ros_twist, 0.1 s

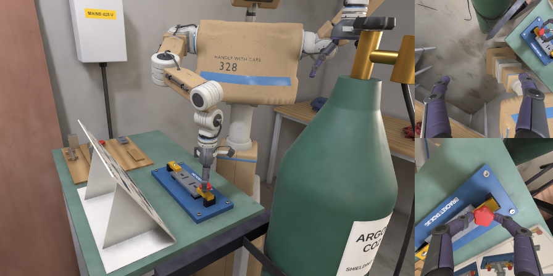R 404 -80 84, 0 0 -100, 100 9 0, 33, tips 0 -25 146, 0 24 147. L 295 287 454, 0 0 -100, 0 -100 0, 126, tips 0 75 146, 0 -74 147. Base. Camera 1123 41 560, -91 -15 -39, -18 98 4

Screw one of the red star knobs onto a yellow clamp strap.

right_twist: {linear: {x: 0.000, y: 0.000, z: 0.000}, angular: {x: 0.00, y: 0.00, z: 1.14}}
right_gripper: {position: 0.039}
right_thumb: {thumb_x: 0.000, thumb_y: -0.026, thumb_z: 0.002}
right_index: {index_x: 0.000, index_y: 0.025, index_z: 0.002}
left_twist: {linear: {x: 0.000, y: 0.000, z: 0.000}, angular: {x: 0.00, y: 0.00, z: 0.00}}
left_gripper: {position: 0.126}
left_thumb: {thumb_x: 0.000, thumb_y: 0.000, thumb_z: 0.000}
left_index: {index_x: 0.000, index_y: 0.000, index_z: 0.000}
cmd_vel: {linear: {x: 0.000, y: 0.000}, angular: {z: 0.00}}
